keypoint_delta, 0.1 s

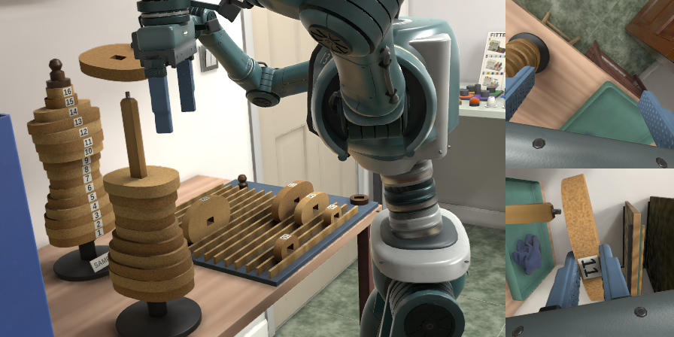R -220 139 1177, -47 17 -86, 3 -98 -22, 21. L -119 186 846, 0 100 0, -16 0 -99, 110. Base. Camera 654, -2 31 95, 100 8 0

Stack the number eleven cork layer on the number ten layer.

R515528468493456493490496508 L500500500 B500500500
